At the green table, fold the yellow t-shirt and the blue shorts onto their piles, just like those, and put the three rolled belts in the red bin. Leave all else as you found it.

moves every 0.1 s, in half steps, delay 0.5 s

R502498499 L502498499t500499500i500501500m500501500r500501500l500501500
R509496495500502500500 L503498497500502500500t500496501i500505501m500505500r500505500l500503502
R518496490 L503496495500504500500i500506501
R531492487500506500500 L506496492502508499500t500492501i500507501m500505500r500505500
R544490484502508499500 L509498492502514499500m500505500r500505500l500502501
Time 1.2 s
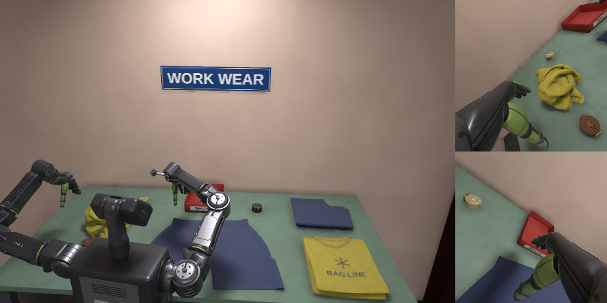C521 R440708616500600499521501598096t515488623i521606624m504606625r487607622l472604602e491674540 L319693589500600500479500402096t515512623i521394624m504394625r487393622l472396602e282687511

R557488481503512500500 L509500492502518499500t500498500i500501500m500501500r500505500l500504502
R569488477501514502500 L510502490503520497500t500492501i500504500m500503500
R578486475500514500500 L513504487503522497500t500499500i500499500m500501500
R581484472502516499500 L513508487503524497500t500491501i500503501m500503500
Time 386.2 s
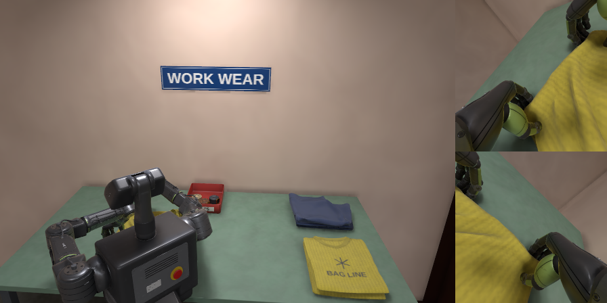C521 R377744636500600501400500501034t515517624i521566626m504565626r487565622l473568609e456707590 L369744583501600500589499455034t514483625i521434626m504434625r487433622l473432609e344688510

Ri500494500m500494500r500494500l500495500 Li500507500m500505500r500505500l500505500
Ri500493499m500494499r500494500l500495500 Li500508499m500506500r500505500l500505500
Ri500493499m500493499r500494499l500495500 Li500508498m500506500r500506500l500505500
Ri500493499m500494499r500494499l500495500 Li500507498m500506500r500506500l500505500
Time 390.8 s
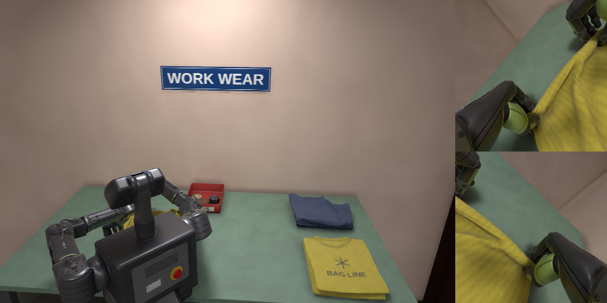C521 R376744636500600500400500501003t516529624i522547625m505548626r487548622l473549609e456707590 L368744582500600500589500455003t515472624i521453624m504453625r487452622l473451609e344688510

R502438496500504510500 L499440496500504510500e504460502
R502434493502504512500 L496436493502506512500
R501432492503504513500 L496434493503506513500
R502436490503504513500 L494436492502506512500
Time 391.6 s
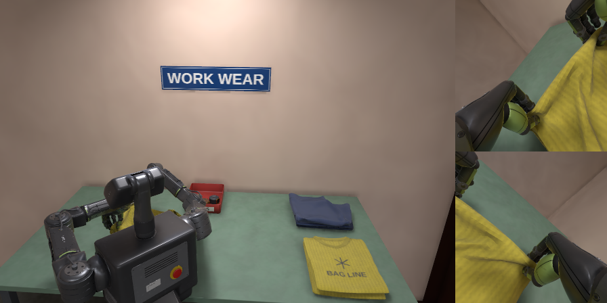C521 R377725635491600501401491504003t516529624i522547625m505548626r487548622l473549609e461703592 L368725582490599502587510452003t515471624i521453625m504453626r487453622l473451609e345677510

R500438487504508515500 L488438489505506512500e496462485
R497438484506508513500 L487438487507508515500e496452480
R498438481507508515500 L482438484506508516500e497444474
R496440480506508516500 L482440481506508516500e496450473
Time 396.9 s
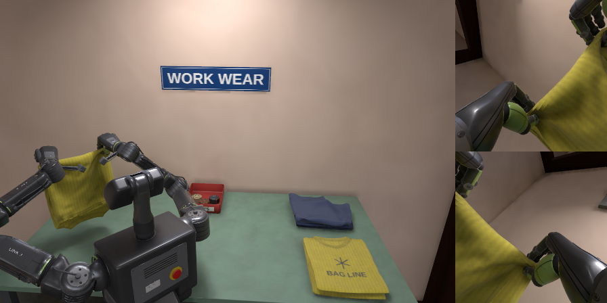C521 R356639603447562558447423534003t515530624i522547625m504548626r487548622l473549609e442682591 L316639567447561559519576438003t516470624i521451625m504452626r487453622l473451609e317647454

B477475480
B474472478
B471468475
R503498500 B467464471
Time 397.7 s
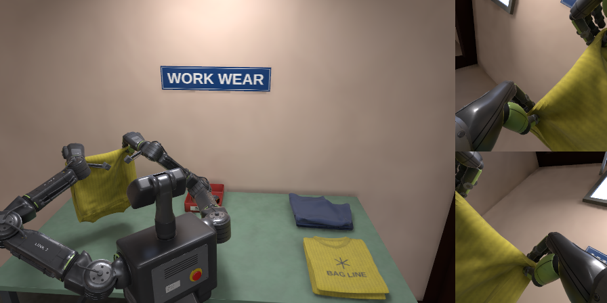C521 R390639609453562563450423538003t515530624i522547625m504548626r487548622l473549609e475682589 L347638576453561563513576436003t517470624i521451625m504452626r487453622l473451609e338647464

B454450460
B452449459
B450448457
B450447457
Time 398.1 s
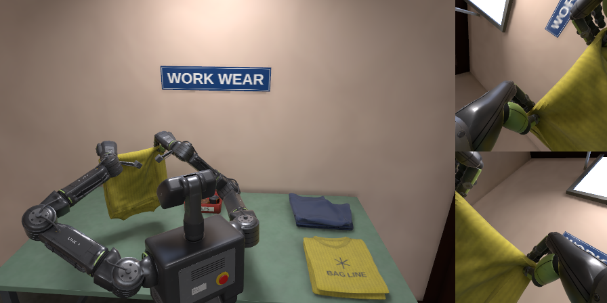C521 R428639612459562567454423543003t515530624i522547625m504548626r487548622l473549609e511682584 L382639584459561568507576435003t517470624i521451625m504452626r487453622l473451609e362647473

B449446456
B449446456
B449446456
B449446457
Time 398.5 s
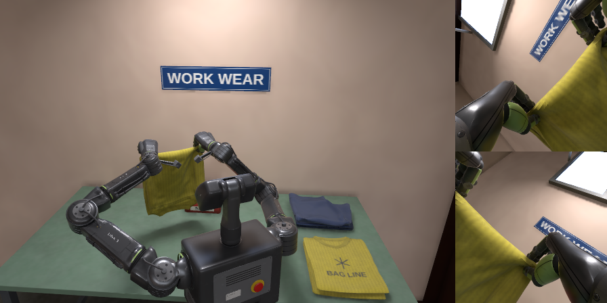C521 R476639610468562572459423549003t515530624i522547625m504548626r487548622l473549609e554682572 L427639588468561572499576435003t517470624i521451625m504452626r487453622l473451609e393647480

B450447457
B451449458
B453451459
B455452461
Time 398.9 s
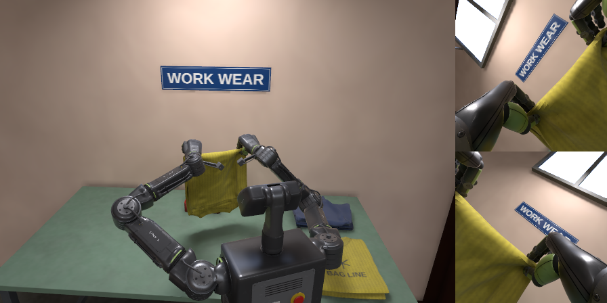C521 R526639602478562575466423554003t515530624i522547625m504548626r487548622l473549609e598682554 L474638586477561576490576436003t517470624i521451625m504452626r487453622l473451609e426647484

B457453463
B460456465
B463460467
B465463470
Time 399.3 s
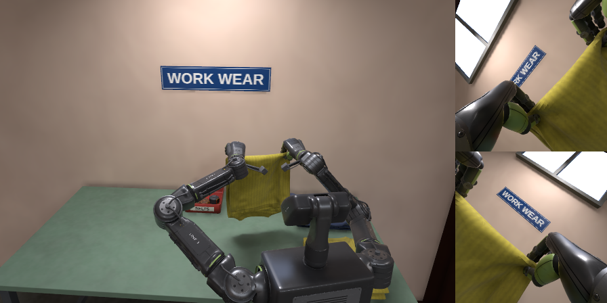C521 R572639588487562577473423557003t514530624i522547625m504548626r487548622l473549609e637682531 L519638579487561578482576437003t517470624i521451625m504452626r487453622l473451609e458647483

B468466473
B472469476
B476473478
B480477482
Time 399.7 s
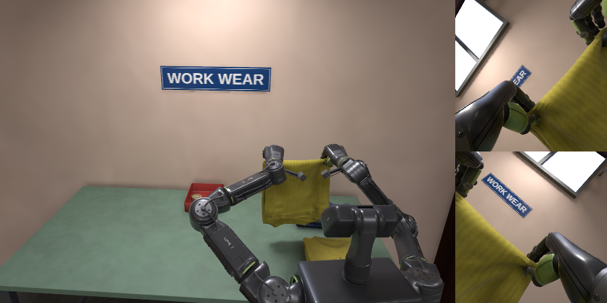C521 R610639572496562578480423560003t514530624i522547625m504548626r487548622l473549609e668682508 L556638568496561579475576440003t518470624i521451625m504453626r487453622l473451609e485647480

B484482485
B488486489
B491491493
B495495497
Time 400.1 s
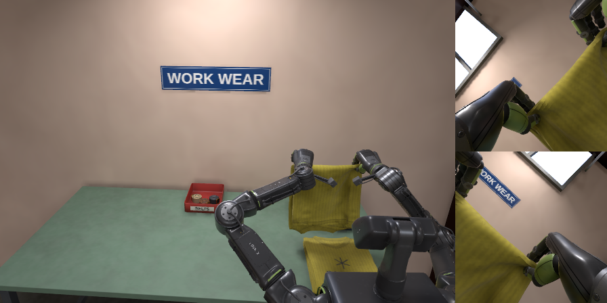C521 R635639558501562579484423561003t514530624i522547625m504548626r487548622l473549609e689682490 L581638558501561579471576442003t518470624i521451625m504453626r487453622l473451609e504647476

hold
hold
hold
hold
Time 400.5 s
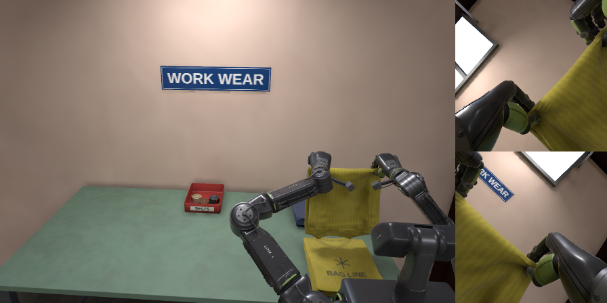C521 R646639551504562578486423562003t514530624i522547625m504548626r487548622l473549609e698682481 L592638553504561579469576443003t518470624i521451625m504453626r487453622l473451609e512647473

hold
hold
hold
hold
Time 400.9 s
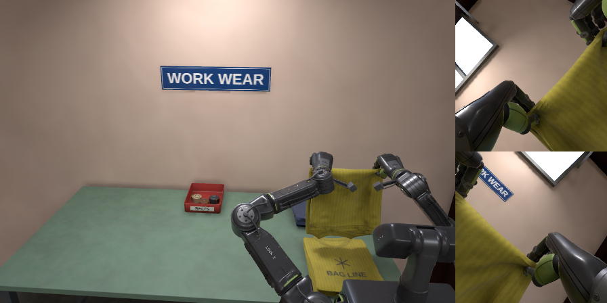C521 R646639551504562578486423562003t514530624i522547625m504548626r487548622l473549609e698682481 L592639553504561579469576443003t518470624i521451625m504453626r487453622l473451609e513647473

hold
hold
hold
hold
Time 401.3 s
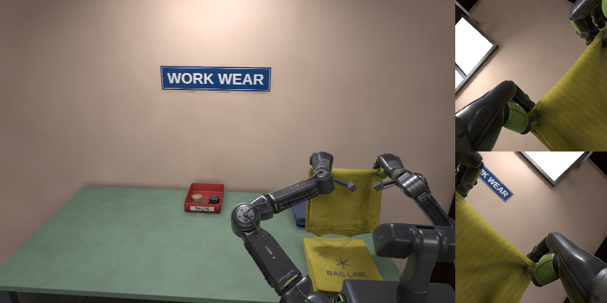C521 R646639550504562578486423562003t514530624i522547625m504548626r487548622l473549609e698682481 L592638553505561579469576443003t518470624i521451625m504453626r487453622l473451609e513647473

hold
hold
hold
hold
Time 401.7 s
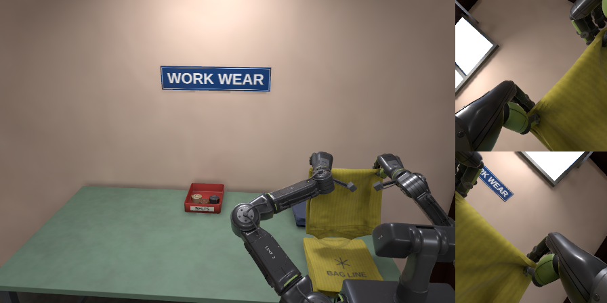C521 R646639550505562578486423562003t514530624i522547625m504548626r487548622l473549609e698682481 L592638553505561579469576443003t518470624i521451625m504453626r487453622l473451609e513647473

hold
hold
hold
hold
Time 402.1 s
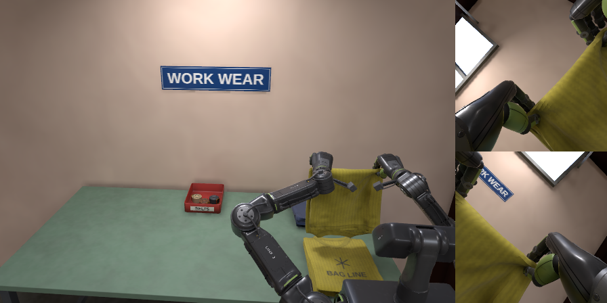C521 R646639550505562578486423562003t514530624i522547625m504548626r487548622l473549609e698682481 L592638553505561579469576443003t518470624i521451625m504453626r487453622l473451609e513647473

hold
hold
R501498504 L501498504
R503498513503500500500 L503498513
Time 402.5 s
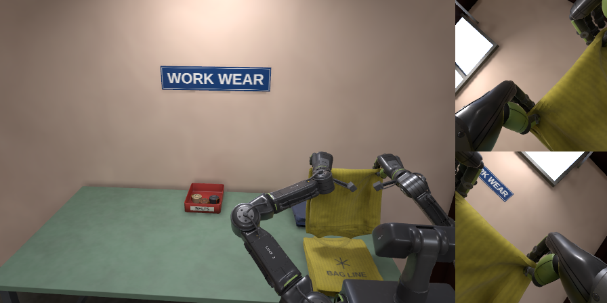C521 R646639550505562578486423562003t514530624i522547625m504548626r487548622l473549609e698682481 L592638553505561579469576443003t518470624i521451625m504453626r487453622l473451609e513647473

R503498523 L505498525503500500500
R505498532503500500500 L505498535504500499500
R506496539504500499500 L506498539506500501500
R506498542504500499500 L506498542
R506498542506500501500 L507496543504500499500
R507496540506500501500 L507498543504500499500e523504515
R506496542506500501500 L506498542506500501500
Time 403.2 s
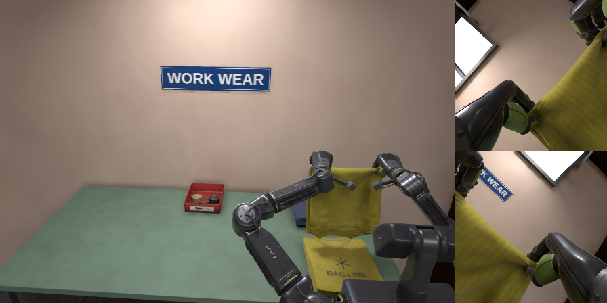C521 R647639555504561579486422561003t514530624i522547625m504548626r487548622l473549609e697683481 L593638557504560580469577443003t518470624i521451625m504453626r487453622l473451609e515648475

R506496542507500499500 L506498542506500501500
R506498542 L506500542504500499500
R507502543504500499500 L507500540506500498500
R507504540506498501500 L507504540507498499500
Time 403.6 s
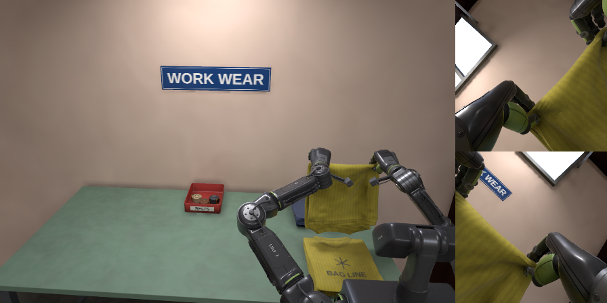C521 R648639563505559581486420559003t514530624i522547625m504548626r487548622l473549609e696683482 L594639566505559581469578445003t518469624i521451625m504453626r487453622l473451609e518649478

R507508540506498501500 L506508542506498501500
R507510540506500501500 L507510540506500501500
R506514542507500499500 L506512539507500499500e527514517
R505514537 L505514537
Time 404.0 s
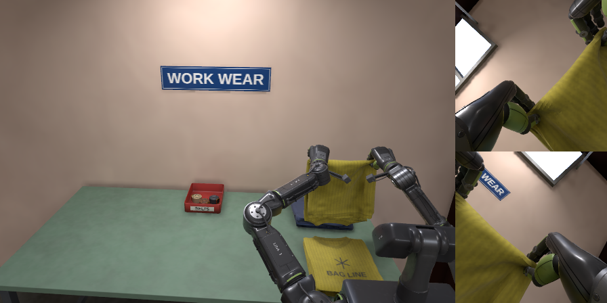C521 R649639574505556583486419556003t514530624i522547625m504548626r487548622l473549609e692683483 L595639577505556583469580448003t518469624i521451625m504453626r487453622l473451609e525651482

R507514533506500501500 L504512533504500499500
R505510525 L503508523504500499500
R503508516503500500500 L503506513
R501500504 L502500506503500500500
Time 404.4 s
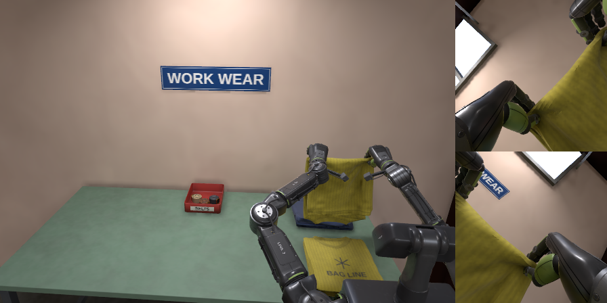C521 R651641584504553585485416553003t514530624i522547625m504548626r487548622l473549609e690684484 L597642587504553585470581451002t518469624i521451625m504452626r487453622l473451609e530654486

hold
hold
hold
hold
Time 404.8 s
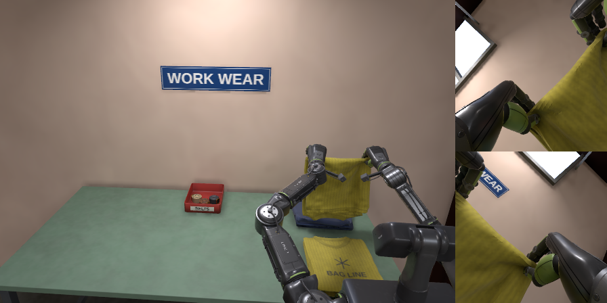C521 R652645591504551586485415551003t514530624i522547625m504548626r487548622l473549609e687685485 L598645594504551586470583452002t518469624i521451625m504452626r487453622l473451609e534657488

hold
hold
hold
L499498496
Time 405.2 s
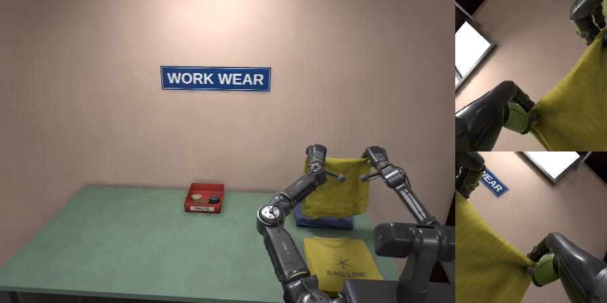C521 R652645592504550586485415550003t514530624i522547625m504548626r487548622l473549609e687685485 L598645594504550586470583453002t518469624i521451625m504452626r487453622l473451609e535657488

hold
hold
hold
hold
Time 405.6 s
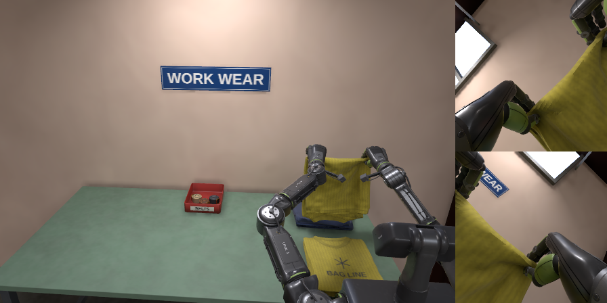C521 R652645592504550586485415550003t514530624i522547625m504548626r487548622l473549609e687685485 L598645594504550586470583453002t518469624i521451625m504452626r487453622l473451609e535657488

hold
hold
hold
hold
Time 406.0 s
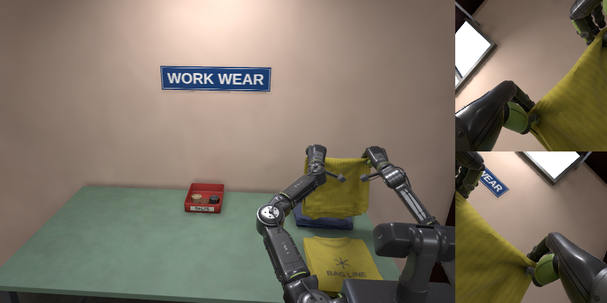C521 R652645592504550586485415550003t514530624i522547625m504548626r487548622l473549609e687685485 L598645594504550586470583453002t518469624i521451625m504452626r487453622l473451609e534657488

hold
hold
hold
hold
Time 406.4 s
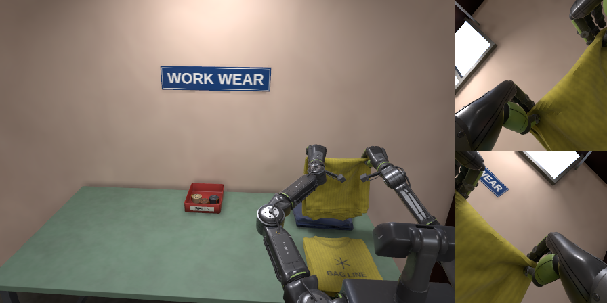C521 R652645592504550586485415550003t514530624i522547625m504548626r487548622l473549609e687685485 L598645594504550586470583453002t518469624i521451625m504452626r487453622l473451609e534657488

hold
hold
hold
hold
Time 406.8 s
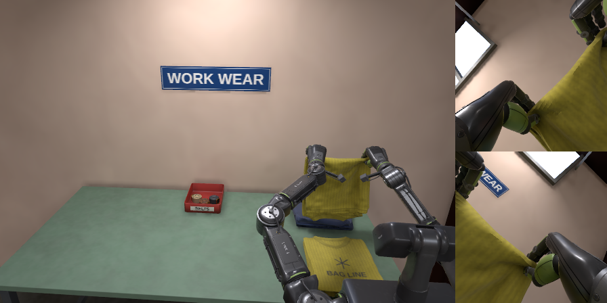C521 R652645592504550586485415550003t514530624i522547625m504548626r487548622l473549609e687685485 L598645594504550586470583453002t518469624i521451625m504452626r487453622l473451609e534657488

hold
hold
hold
hold
hold
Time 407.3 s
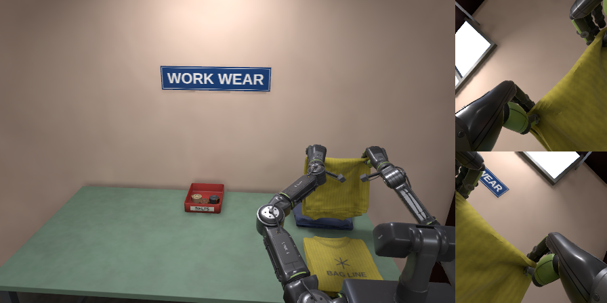C521 R652645592504550586485415550003t514530624i522547625m504548626r487548622l473549609e687685485 L598645594504550586470583453002t518469624i521451625m504452626r487453622l473451609e534657488

R501500494 L501500494
R499504493 L500504490
R500506487 L498508488
R500508484498500501500e513508494 L499510486498500501500
R499512483497500500500 L498512481
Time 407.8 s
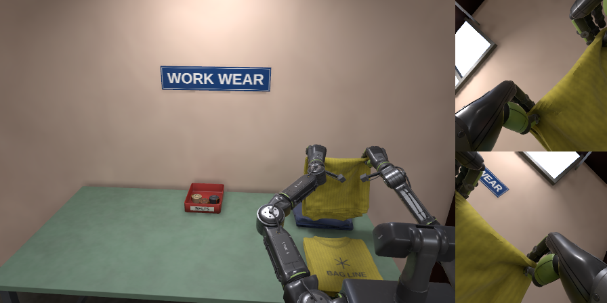C521 R652645592504550586485415550003t514530624i522547625m504548626r487548622l473549609e687685485 L598645594504550586470583453002t518469624i521451625m504452626r487453622l473451609e534657488

R498516478497500500500 L499514477497500500500
R498520476497500500500 L498518476
R500522474 L498522473497500500500
R498522473497500500500 L497524471
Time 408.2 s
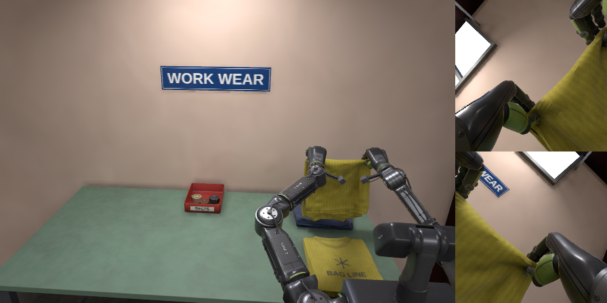C521 R652647590504550586485415550003t514530624i522547625m504548626r487548622l473549609e689687484 L598647593504551586470583453002t518469624i521451625m504452626r487453622l473451609e533658488

R499524470496500501500 L497524471497500500500e483502496
R497524468 L497526468497498500500e482504494
R497524468 L497524468
R499526470497500500500 L499528470497500503500
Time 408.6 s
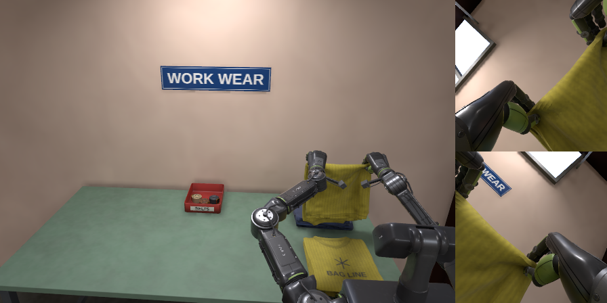C521 R652652585504552585485416552003t514530624i522547625m504548626r487548622l473549609e692691483 L597652588504552585470582451002t518469624i521451625m504452626r487453622l473451609e528660487

R499524470 L497524471
R499524470497500500500 L497524468497500500500
R499526470 L497524468497500500500
R497524468497500500500 L499524470497500500500
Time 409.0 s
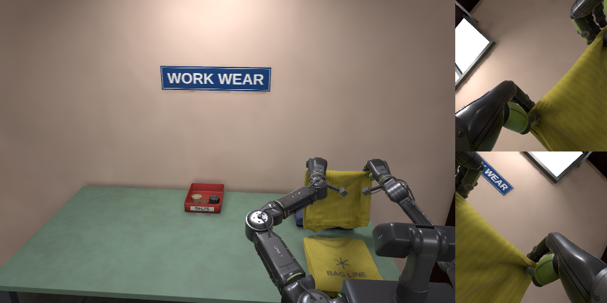C521 R651657580504554584485417553003t514530624i522547625m504548626r487548622l473549609e695695481 L597657582504553584471581450002t518469624i521451625m504452626r487453622l473451609e525661486

R497524468 L497526471497500500500
R497526468496500501500 L497526468
R497524468 L497526468497500500500
R499524470 L499524470496500501500e486502493
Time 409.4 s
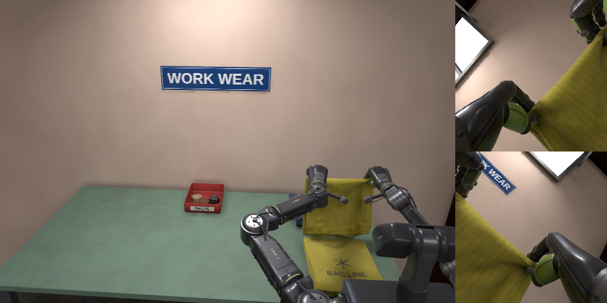C521 R651663573504555583485418555003t514530624i522547625m504548626r487548622l473549609e698701478 L596663575503555583470580448002t518469624i521451625m504452626r487453622l473451609e520665485

R499524470497500500500 L499524470
R499526470 L499524470498500501500
R497526468497500500500e511518485 L499526470
R499526470e514512486 L499526470497500500500
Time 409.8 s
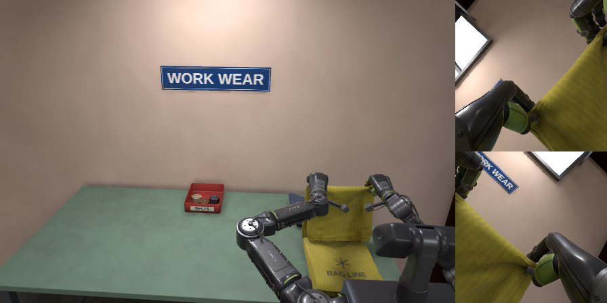C521 R650669567504557582485419557003t514530624i522547625m504548626r487548622l473549609e701706475 L596669569504557582471579447002t518469624i521451625m504453626r487453622l473451609e517668484

R497526471497500500500e511514485 L497526468
R497524471 L497524468498500501500
R497524468498500501500 L499526470498500501500
R497526468498500501500 L497526471497500500500
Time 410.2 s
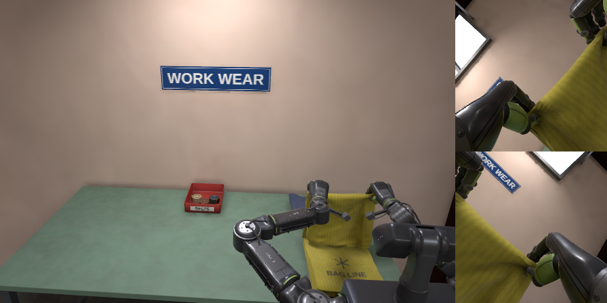C521 R649675560504558581485420558003t514530624i522547625m504548626r487548622l473549609e703710472 L596675563503558581470578445002t518469624i521451625m504453626r487453622l473451609e514669482

R499526470497500500500 L497526471497500500500
R499526470497500500500 L499526470
R497524471 L499526470498500501500
R497526471497500500500 L499526470e495506497
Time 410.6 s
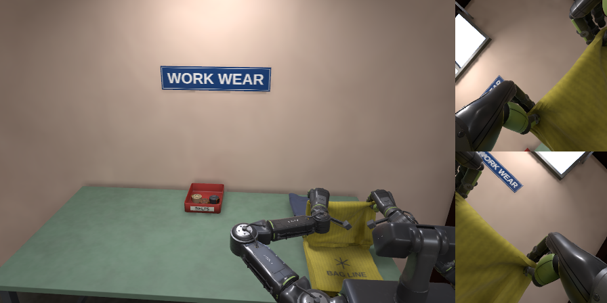C521 R649681554503559580485421559003t514530624i522547625m504548626r487548622l473549609e705714468 L595681557503559581470577444002t518469624i521451625m504453626r487453622l473451609e512672481

R499526470 L497526471497500500500
R499524470 L497524471497500500500
R498524473498500501500 L498524473
R498520476 L500520474498500501500
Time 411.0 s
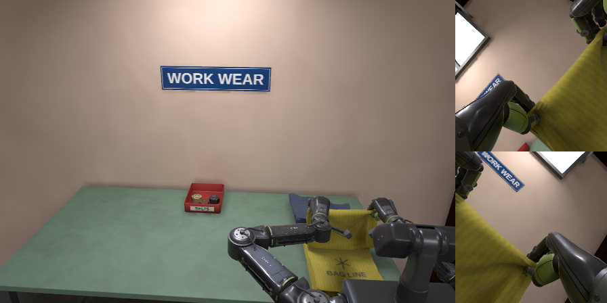C521 R648687548503560580485421560003t514530624i522547625m504548626r487548622l473549609e707719464 L595687550503560580470577443002t518469624i521451625m504453626r487453622l473451609e510675481

R498516478497502500500 L498518478
R499516483 L499514483497500500500
R497512484e509502492 L500512484
R500508487e509500492 L500508487
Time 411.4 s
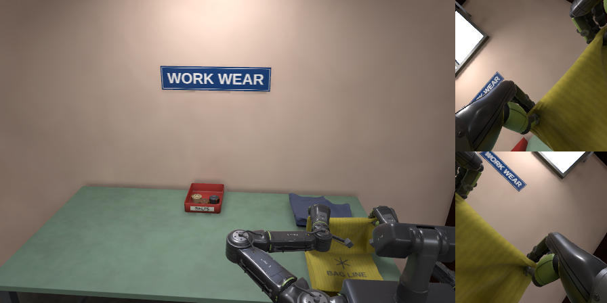C521 R648693542503562579485422561003t514530624i522547625m504548626r487548622l473549609e709723460 L594693545503562579470576442002t518469624i521451625m504453626r487453622l473451609e509677480

R501506489e503502495 L500506490
R501502494498500501500e500504497
hold
L499498498
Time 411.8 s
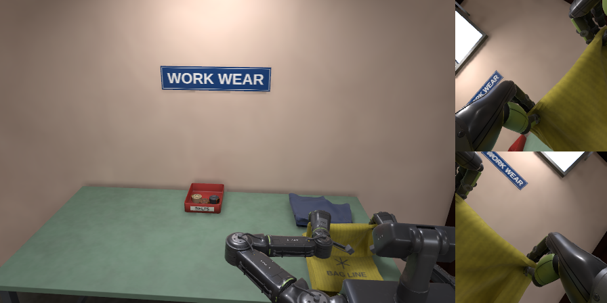C521 R648697539504563578486423562003t514530624i522547625m504548626r487548622l473549609e709724458 L594697541503563578470575441002t518469624i521451625m504453626r487453622l473451609e508679479

hold
hold
hold
hold
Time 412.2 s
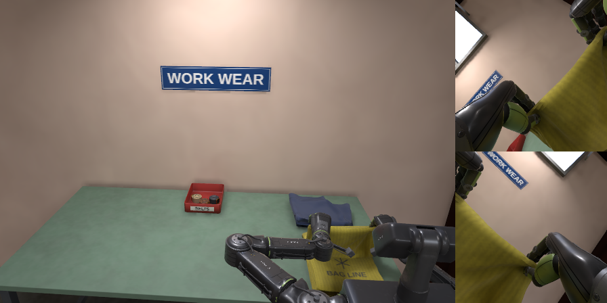C521 R648698538504563578486423563003t514530624i522547625m504548626r487548622l473549609e710725457 L594698540503563578470575441002t518469624i521451625m504453626r487453622l473451609e508680479

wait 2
R500498500 L500498500 B499500500
R500498503 L501498504 B497500500
R499498506 L502496506 B496500500
R501496507 L501496507 B494500500
R502498512 L500496510 B493500500
R503498513 L501498514 B492500500
R503496516 L503498516 B491501500
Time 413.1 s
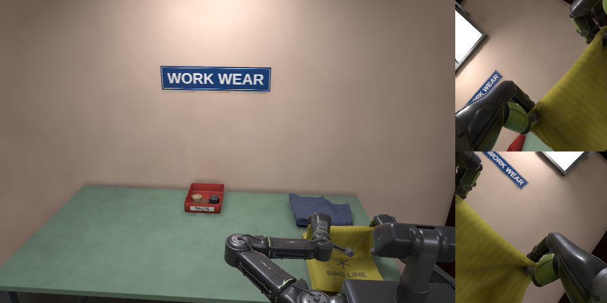C521 R648698538504563577486424563003t514530624i522547625m504548626r487548622l473549609e710725457 L594698540503563578470575441002t518469624i521451625m504453626r487453622l473451609e508680479

R502496519 L502498519e509494505 B489501500
R501496520 L502496519 B488500500
R501496520 L502494522 B487500500
R503500523 L503498523 B487500500
